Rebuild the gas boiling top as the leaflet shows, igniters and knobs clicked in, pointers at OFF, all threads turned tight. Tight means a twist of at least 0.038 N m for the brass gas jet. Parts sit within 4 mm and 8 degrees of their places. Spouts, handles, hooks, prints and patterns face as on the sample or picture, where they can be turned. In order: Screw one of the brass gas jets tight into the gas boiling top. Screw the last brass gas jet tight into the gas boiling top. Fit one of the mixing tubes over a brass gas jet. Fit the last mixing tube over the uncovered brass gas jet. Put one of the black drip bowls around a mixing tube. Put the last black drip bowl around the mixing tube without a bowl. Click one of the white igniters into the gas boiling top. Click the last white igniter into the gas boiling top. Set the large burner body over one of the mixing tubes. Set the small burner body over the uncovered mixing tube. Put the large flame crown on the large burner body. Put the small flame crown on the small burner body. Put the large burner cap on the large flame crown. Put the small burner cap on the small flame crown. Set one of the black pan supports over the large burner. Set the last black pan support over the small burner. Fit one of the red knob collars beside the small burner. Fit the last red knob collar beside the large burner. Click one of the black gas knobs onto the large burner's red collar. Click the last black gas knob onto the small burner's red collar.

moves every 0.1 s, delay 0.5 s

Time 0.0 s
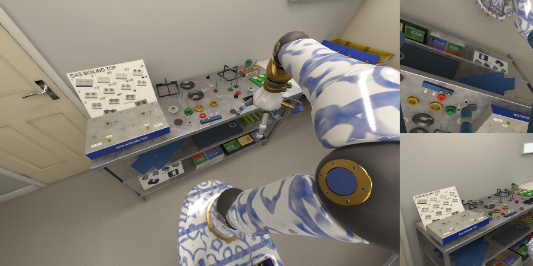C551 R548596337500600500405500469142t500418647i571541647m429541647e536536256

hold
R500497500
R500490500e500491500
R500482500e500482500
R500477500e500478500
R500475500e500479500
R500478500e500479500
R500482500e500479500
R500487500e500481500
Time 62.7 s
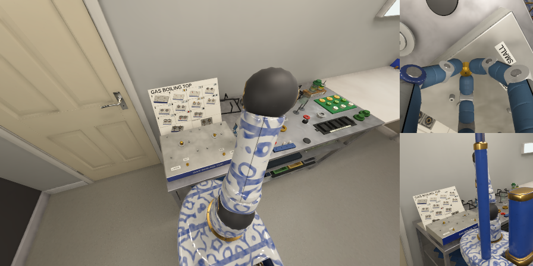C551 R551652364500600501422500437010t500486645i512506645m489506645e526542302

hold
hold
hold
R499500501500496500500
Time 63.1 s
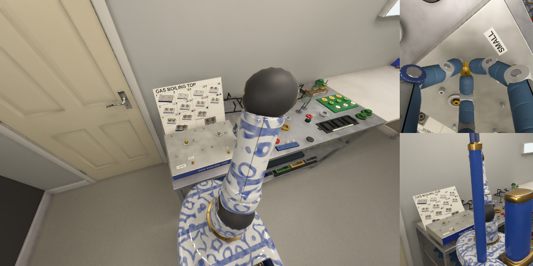C551 R551652364500600501422500437010t500486645i512506645m489506645e527542302

R496500502500491500500
R491501505500486500500
R484502509500484500500
R478503513500483500500i493494496m505496498
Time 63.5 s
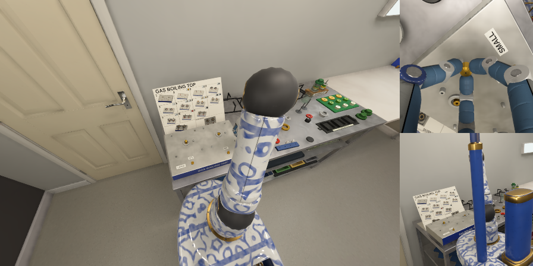C551 R551652364500600501422500437010t500486645i512506645m489506645e527542302

R473504516500483500500
R471504518500483500500
R469505519500483500500
R470506518501483500500
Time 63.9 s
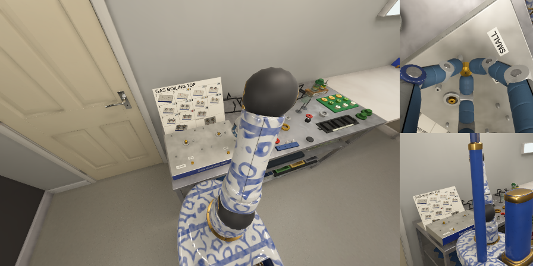C551 R549653365500600501431500428010t500486645i512506645m489506645e527542303

R473507516501483500500
R478506513500484500500e502507511
R483506510500484500500e507506509
R491506506500487501500e507504506
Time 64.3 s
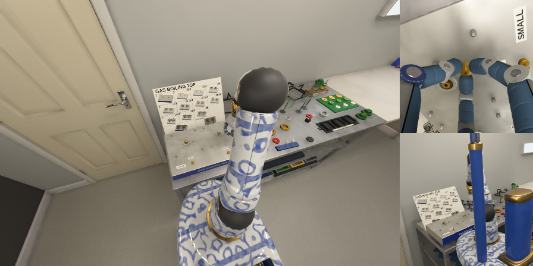C551 R538654372500600500452500412010t500486645i511506645m489506645e525544307

R497505502501491501500e506503504
R499503500
R500501500500499500500
hold
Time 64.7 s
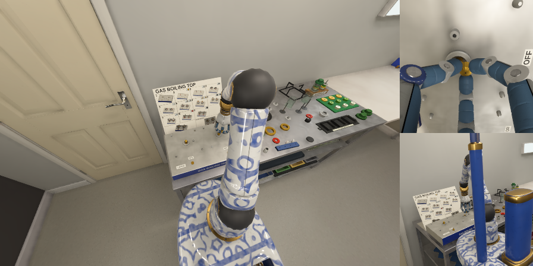C551 R526657379500600500476500403010t500486645i511506645m489506645e523547313

hold
R501501499500500503500e510501500
R501502499500500505500e519502500
R501503499500500505500e518503501
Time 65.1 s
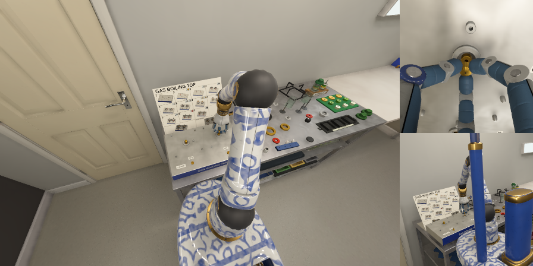C551 R523659381499600501490501401010t500486645i511506645m489506645e526548315

R500504500500500504500e514503502
R500505500e509503503
R500505500e506503503
R500503500
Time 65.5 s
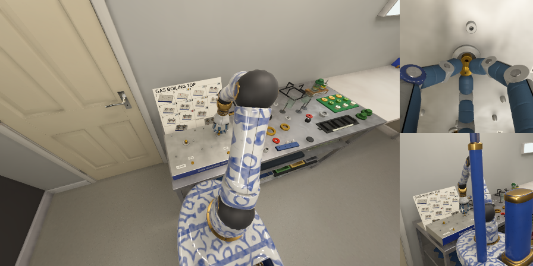C551 R523660381498600501490500400010t500486645i511506645m489506645e527549315

R500501500
hold
hold
R500500500499511500500t501511495i489491493m511493493e503501500
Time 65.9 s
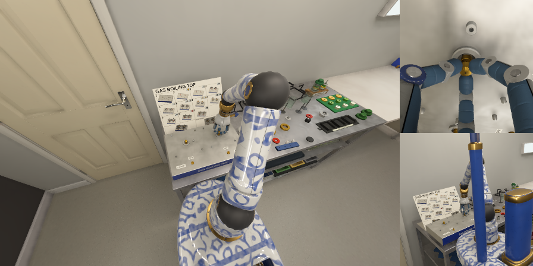C551 R523661380493600500490500400010t500486645i511506645m489506645e533550316

R500500500498524500500t501513493i486489490m515491490
R501501500497537500500t501514493i485489490
R500500500497547499500t501513493
R500500500497551499500t501513493i486490490
R501500500496553499500t501513493
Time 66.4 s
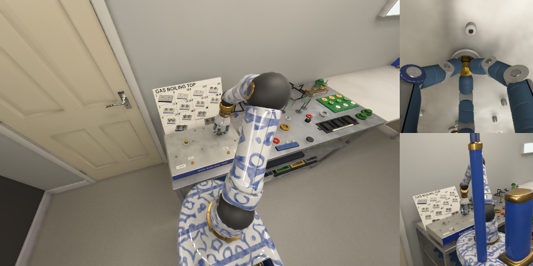C551 R523662380493600500490500400010t500486645i511505645m489506645e534550316

R501500500496553500500
R500500500497552500500
R500500499497552499500
R501500499497552499500
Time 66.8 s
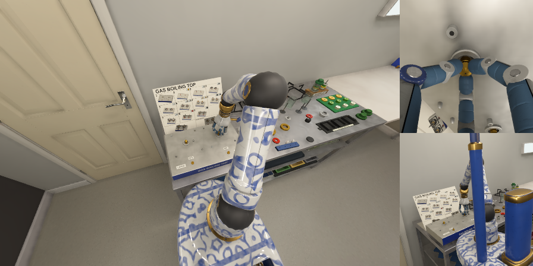C551 R523662380493600500441496419009t500486645i511505644m489506645e532550316

R501500499497552500500
R500500499497552500500
R500500499497552499500
R500500499497552499500
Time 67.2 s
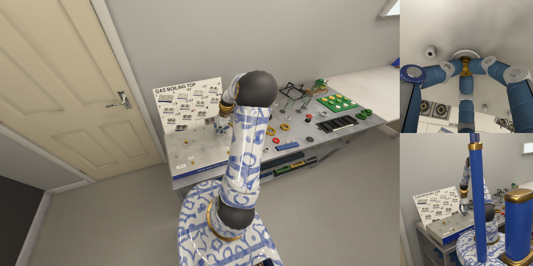C551 R523662381493600501403494477009t500487645i511505644m490506645e526550316

R500500499497552500500t501512494i484490490
R500500499498553500500
R500500499498553500500
R499501499498552500500t501512493i484490489m513490491
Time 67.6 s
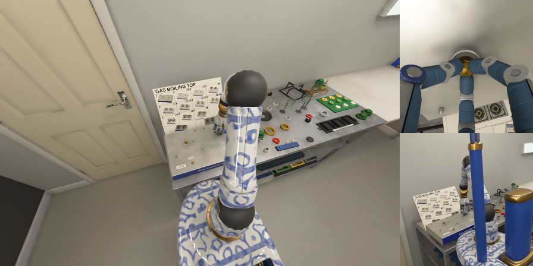C551 R523662381494600501416495554009t500487645i512505644m490506645e520550316

R499501499498552500500t501512493
R499500499498552500500t501512493
R499500499498552500500t501512493
R499501500498552499500t501512494
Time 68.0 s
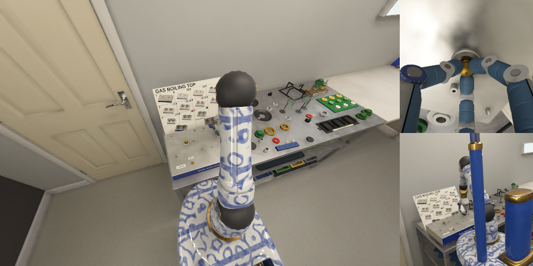C551 R523663381496600501491499600009t500487645i512505645m490506644e514550317

R499500500498553499500t501512493e480507502
R499500500499552500500t501513493i484491489
R499501500499552500500t501513493
R499501500499552499500t501513493m513490491
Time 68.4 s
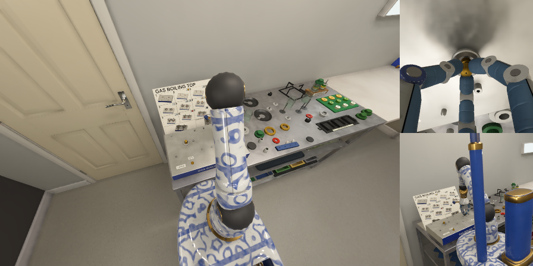C551 R523663381496600501565502576009t500487645i512505645m490506644e508551317

R499500500499552499500t502513494
R499501500499553500500t502513494i484491490
R500501500499553500500t502513493
R500501501499552499500t502513493
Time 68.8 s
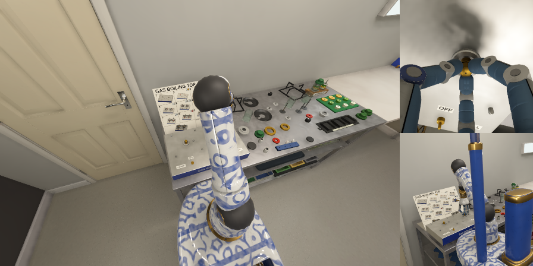C551 R524663381497600501600503505009t500487645i511505644m490506644e501554318

R500501501500552499500t502513493e479513503
R500501500500550499500t502513493e475517503
R500501500500541499500t502512493
R500501501500530500500t502512493
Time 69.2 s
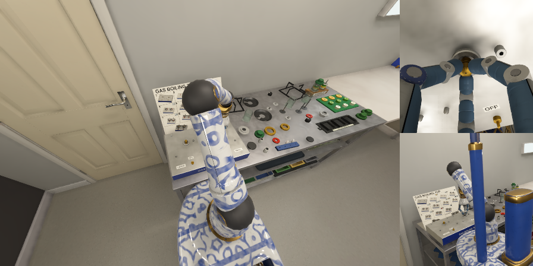C551 R523663380498600500573502431009t500487645i511505644m490506644e494557319

R500501500500516500500t502512493
Rt502512493
Rt502512493
Rt502512493i483491489
